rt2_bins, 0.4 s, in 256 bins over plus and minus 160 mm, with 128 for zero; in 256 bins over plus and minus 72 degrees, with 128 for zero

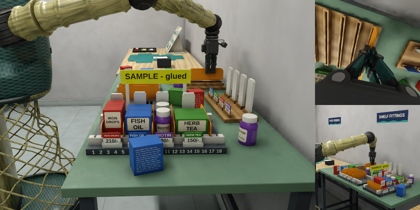R 953 -242 100, 1 0 -100, -34 -94 0, 2. Base. Camera 222 -1395 384, 33 88 -33, 93 -36 -1

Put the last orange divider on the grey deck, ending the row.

0 94 113 170 128 128 128 255 128 128 128
